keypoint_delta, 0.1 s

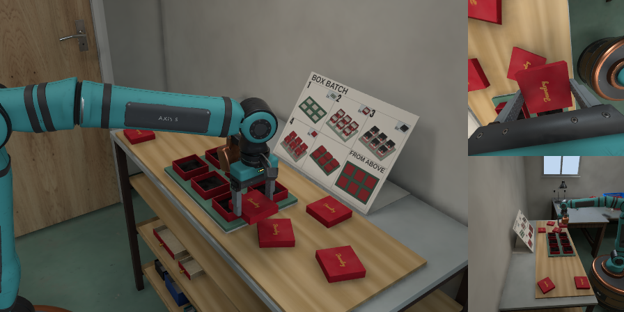R 47 661 908, 0 100 -1, -81 0 -58, 87. Camera 780, 0 50 86, 100 0 0

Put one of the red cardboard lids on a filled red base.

R466503561498500499502501509
